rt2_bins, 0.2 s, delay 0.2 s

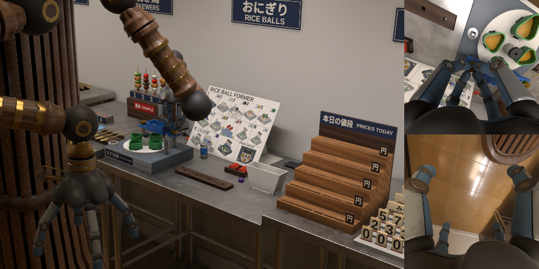R 301 -444 241, 0 0 -100, 77 64 0, 195, tips 0 -110 179, 109 0 179, 0 109 179, -109 0 179. L 120 647 162, 0 0 -100, -73 -68 0, 15, tips 0 17 179, 17 1 179, 0 -17 179, -16 -1 179. Base. Camera 875 -1433 883, -27 90 -33, 96 29 1

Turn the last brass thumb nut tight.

0 128 128 128 128 128 128 0 128 128 128 128 128 128 128 128 128 128 128 128 127 128 128 128 128 148 236 128 128 128 128 128 128 128 128 128 128 128 128 128 128 128
